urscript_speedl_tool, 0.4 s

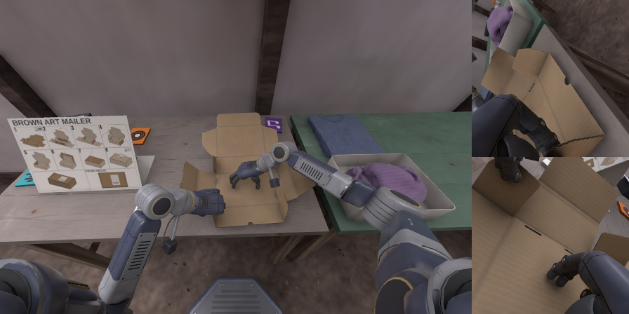R 41 607 384, -1 100 1, -99 -1 11, 83, tips 15 -2 124, 24 96 125, 6 95 125, -10 40 66, -21 39 60. L -75 551 255, -2 93 37, -100 0 -6, 0, tips 15 -38 124, 20 -51 125, 7 -50 125, -9 -40 60, -21 -39 55. Base. Head 0 48. Camera 623, 0 74 67, 100 0 0

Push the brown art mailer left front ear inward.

speedl(in_tool([0.000, -0.001, 0.000, 0.00, 0.00, 0.00]), a=5) # right
rq_move(74) # right
set_thumb([0.001, -0.003, 0.000]) # right
set_index([0.000, 0.000, 0.000]) # right
set_middle([0.000, 0.000, 0.000]) # right
set_ring([0.000, 0.000, 0.000]) # right
set_little([0.000, 0.000, 0.000]) # right
speedl(in_tool([-0.057, -0.007, 0.004, 0.02, 0.35, 0.01]), a=5) # left
rq_move(254) # left
set_thumb([0.000, 0.000, 0.000]) # left
set_index([0.000, 0.000, 0.000]) # left
set_middle([0.000, 0.000, 0.000]) # left
set_ring([0.000, -0.002, -0.002]) # left
set_little([0.000, -0.001, -0.003]) # left
set_base([0.000, 0.000, 0.000])
set_head([0.00, 0.00])
